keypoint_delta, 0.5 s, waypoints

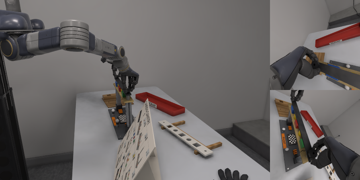R -42 322 1079, 0 100 -2, 54 1 84, 26, tips 14 24 124, 24 67 125, 6 63 124, -10 42 57, -22 41 51. L -127 321 1417, 1 100 0, -54 1 -84, 27, tips 15 -23 124, 23 -63 125, 7 -67 125, -10 -41 57, -21 -41 52. Base. Camera 1340, -1 29 96, 100 2 0

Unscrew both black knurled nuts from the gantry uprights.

R499500499530501508471501492t502515497i499489497m500495498r499501499l500500500 L500500500527499508468500491t501485497i499506498m499510496r500498499l500499499 B500500500
